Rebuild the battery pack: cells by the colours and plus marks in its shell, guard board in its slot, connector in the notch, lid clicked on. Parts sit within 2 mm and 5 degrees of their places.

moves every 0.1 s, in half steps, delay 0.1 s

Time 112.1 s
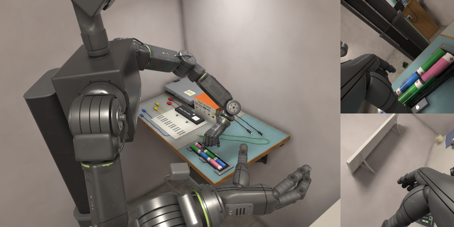C531 R529570330560487579580509441081t513490603i518589604m503590605r489590602l476588586e446634336 L519684476485596477582525551059t512510603i513413604m505463563r491466555l482467550e498597519

L496472513500498500500i500505501
L494464523502490499500t500495501i500504501
L492468533504478500500t500495501i500502500m500500499l500500499
L490474538506466504500t500499500i500496499m500500499l501500500e469472545
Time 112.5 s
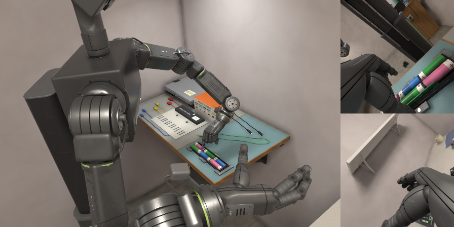C531 R529570330560487579580509441081t513490603i518589604m503590605r489590602l476588586e446634336 L519680479486596477581524553048t512503605i513421607m505463563r491466555l482467550e497595522

L488480542509458504500
L488484544510454506500t500496501i500499500l500500499
L488486544510452506500t500490501i500507501m500500497r500500497l500500498
L488488544508452507500t500488501i500509501
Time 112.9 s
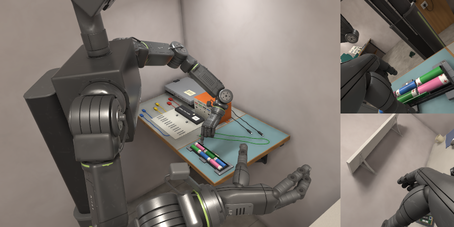C531 R529570330560487579580509441081t513490603i518589604m503590605r489590602l476588586e446634336 L517676486489597480565523572045t513499605i513421607m505463562r491466555l482467549e491590530

L487490545508452507500i500507501m500500497l501500498
L488492547508452507500t500509499i500492498m500500503r500500503l500500502
L488494547509452509500i500491498r500501502l500500502
L489494546507452510500r500500502e460480527
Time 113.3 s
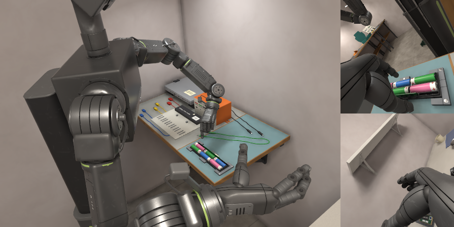C531 R529570330560487579580509441081t513490603i518589604m503590605r489590602l476588586e446634336 L516675494490598481542521589039t513495606i513423607m505463561r492466554l482467549e482587537

L488496544507452510500r500500501l500500501e461480524
L487496545505452511500e464478522
L488498547505452511500e459486521
L488498547505452511500e461486520
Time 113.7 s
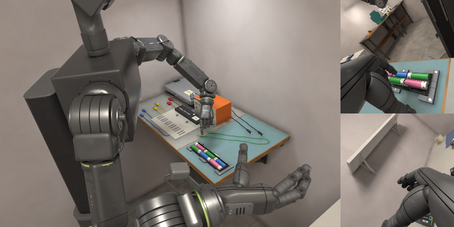C531 R529570330560487579580509441081t513490603i518589604m503590605r489590602l476588586e446634336 L514674501489598482514519597048t513502605i513419606m505463562r492466555l482467550e476584541

L488498547504452509500
L488498547503452510500
L489500546503452510500
L489500546502454513500
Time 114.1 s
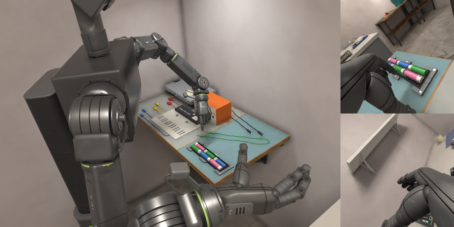C531 R529570330560487579580509441081t513490603i518589604m503590605r489590602l476588586e446635336 L512674509488598481485517597048t513502605i513419606m505463562r492466555l482467550e469581544

L488502547502454513500
L488500547499454512500
L488502547499452512500
L488502547498452510500
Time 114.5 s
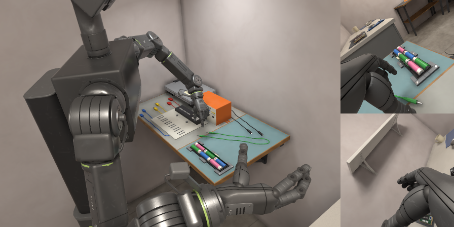C531 R529570330560487579580509441081t513490603i518589604m503590605r489590602l476588586e446635336 L511674517487597478458514590048t513502605i513419606m505463562r492466555l482467550e463580546

L488502547498452510500
L488504547496454511500
L489504546496454511500
L488504547495454512500
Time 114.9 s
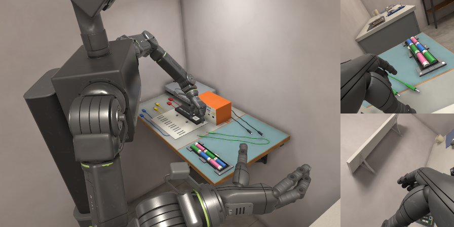C531 R529570330560487579580509441081t513490603i518589604m503590605r489590602l476588586e446635336 L509675525487595473434512574048t513502605i513419606m505463562r492466555l482467550e458578547

L488502547494452510500
L486504547494452510500
L487504549493452508500
L486506547493454508500
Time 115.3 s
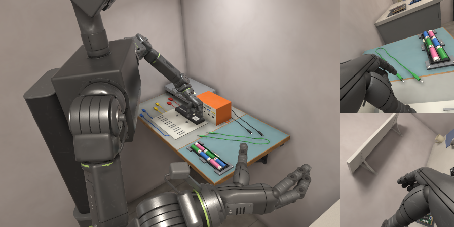C531 R529570330560487579580509441081t513490603i518589604m503590605r489590602l476588586e446634336 L507676533489594466416509553048t513502605i513419606m505463562r492466555l482467550e450581548

L486506547493454508500
L486506547492452506500
L488506547492452506500
L486506547491452504500
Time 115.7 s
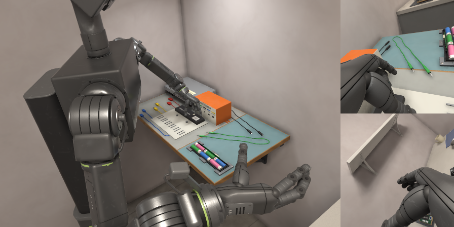C531 R529570330560487579580509441081t513490603i518589604m503590605r489590602l476588586e446634336 L506677540495591460404507528048t513502605i513419606m505463562r492466555l482467550e443584547

L488506547491454504500
L487508545488454504500e458530483
L487510545488454504500e456534480
L487512545490454503500e455538478
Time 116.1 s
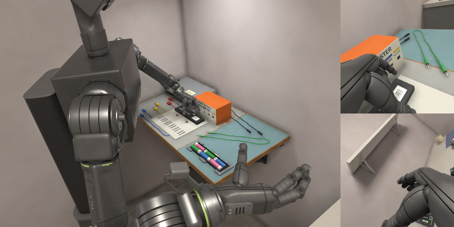C531 R529570330560487579580509441081t513490603i518589604m503590605r489590602l476588586e446634336 L504678548504589454400505501048t513502605i513419606m505463562r492466555l482467550e436588545

L485512546490454503500e460538478
L486512543489454501500e463536476
L486512543489452501500e468534476
L488514542488452499500e472536476
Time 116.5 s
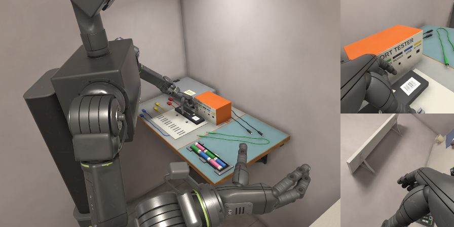C531 R529570330560487579580509441081t513490603i518589604m503590605r489590602l476588586e446634336 L502680556515586451403502474048t513502605i513419606m505463562r492466555l482467550e429594542

L487518540490454498500e476536474
L488522538490460498500e485542474
L489526532493470499500e494542474
L492520520496480500500
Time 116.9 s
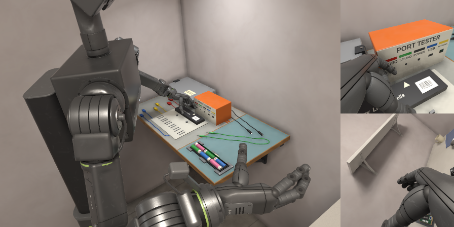C531 R529570330560487579580509441081t513490603i518589604m503590605r489590602l476588586e446634336 L500683563528582451413500450048t513502605i513419606m505463562r492466555l482467550e425600537

hold
hold
L499500498
hold
hold
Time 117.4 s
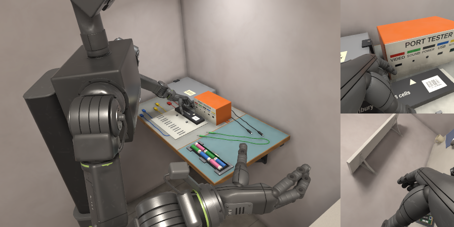C531 R529570330560487579580509441081t513490603i518589604m503590605r489590602l476588586e446634336 L500686565531582452417499445048t513502605i513419606m505463562r492466555l482467550e425604535

L499506498502502499500
L499512498
L499520498
L500522500t500498500i500502500e512530483
L500518500t500496500i500504500e512528483
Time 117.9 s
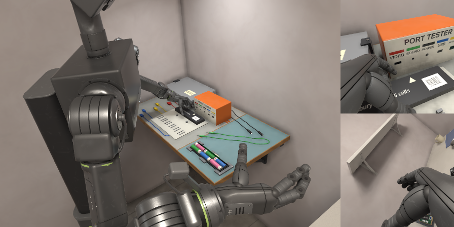C531 R529570330560487579580509441081t513490603i518589604m503590605r489590602l476588586e446634336 L500687565531582452416500446048t513502605i513419606m505463562r492466555l482467550e426606534

L499514498e508524485
L499508498t500497500i500503500e505516488
Lt500497500i500503500
Lt500497500i500504500
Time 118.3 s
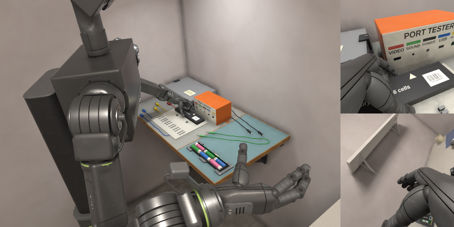C531 R529570330560487579580509441081t513490603i518589604m503590605r489590602l476588586e446634336 L500690565531582452416500446042t513498605i513423606m505463562r492466555l482467550e428610532

Lt500497500
L499500498i500503500
Lt500497500i500504500
hold
Lt500499500i500502500
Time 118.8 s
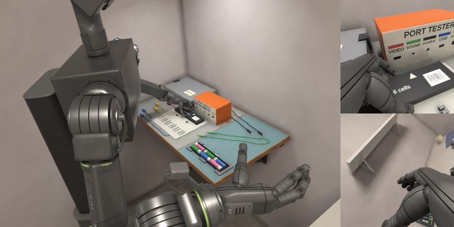C531 R529570330560487579580509441081t513490603i518589604m503590605r489590602l476588586e446634336 L500691565531582452416500446036t513494605i513428606m505463562r492466555l482467550e428611531

Lt500492500i500508500m500500498r500500498l500500498
Lt501484499i501515499m500500497l501500498
L499494498t501482498i501517498r500500497
L500484496t501482498i502518498m500500497l501500498
L504470485t501482498r500500498
L505460466i501519497m500500497r500500498l500500498
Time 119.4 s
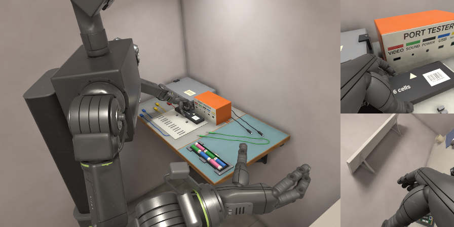C531 R529570330560487579580509441081t513490603i518589604m503590605r489590602l476588586e446634336 L500689564531582452416500446034t513493605i513430606m505463559r492466552l483467547e427610531

L510454439r500500498l500500498
L514454412
L518460393t501481498i502518498m500500498r500500498l500499498
L519466383
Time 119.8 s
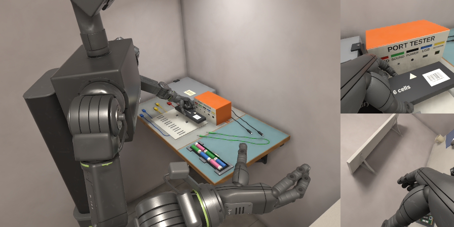C531 R529570330560487579580509441081t513490603i518589604m503590605r489590602l476588586e446634336 L502682554531582452416500445034t513493605i512430605m505463556r492467550l482467545e419603533

L519474378
L521480377m500499498r500499499l500499499
L520486376
L522488375e536474527
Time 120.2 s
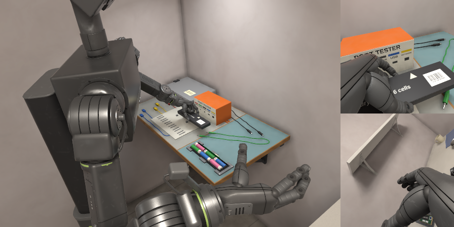C531 R529570330560487579580509441081t513490603i518589604m503590605r489590602l476588586e446634336 L506678534531582453416500445034t513493605i513430606m505462554r492466549l482466544e417595537

L520492376497502499500r500499499l500499499e543486523
L521494377e548502516
L519496378
L519498378
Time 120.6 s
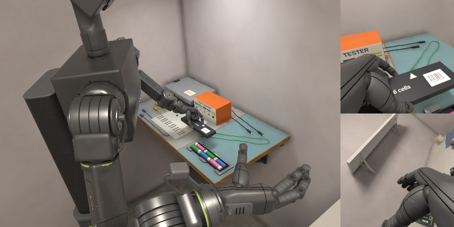C531 R529570330560487579580509441081t513490603i518589604m503590605r489590602l476588586e446634336 L509677513531582452416500446034t513493605i513430606m505462553r492465548l482465543e424592541

L519500378r499499499
L519502378
L520504380e520574463
L519508387e512580453
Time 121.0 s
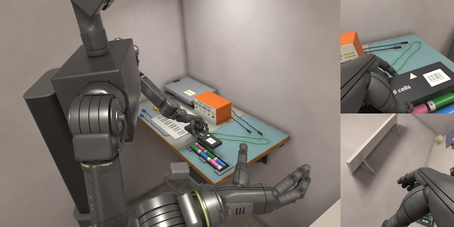C531 R529570330560487579580509441081t513490603i518589604m503590605r489590602l476588586e446634336 L513677493532582452416500446034t513493605i513430606m505462553r491464547l482464543e430598540

L518512402
L513516424
L506514450
hold
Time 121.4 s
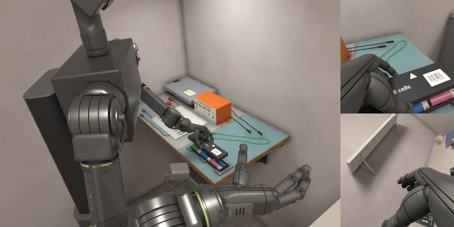C531 R529570330560487579580509441081t513490603i518589604m503590605r489590602l476588586e446634336 L516680477531582452416500446034t513493605i513430606m505462553r491464547l481464543e432611532

L500502491
hold
hold
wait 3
L499500503
